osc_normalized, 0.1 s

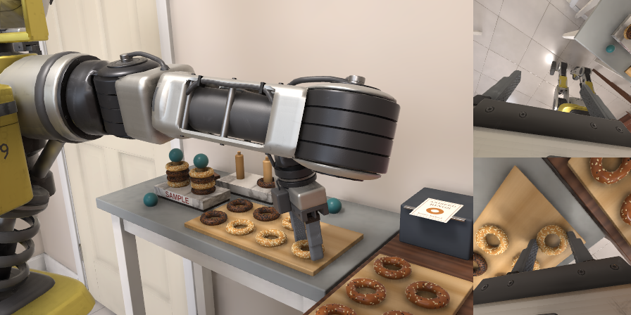R 246 -403 867, 9 -11 -99, -78 -62 0, 56. L 300 269 1140, 0 0 -100, 0 -100 0, 110. Base. Camera -439 -580 1233, 88 39 -28, 39 -92 -6

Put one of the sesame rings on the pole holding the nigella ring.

[0.002, 0.002, 0.013, 0.000, 0.000, 0.000, 0.05, 0.000, 0.000, 0.000, 0.000, 0.000, 0.000, -1.00, 0.000, 0.000, 0.000]
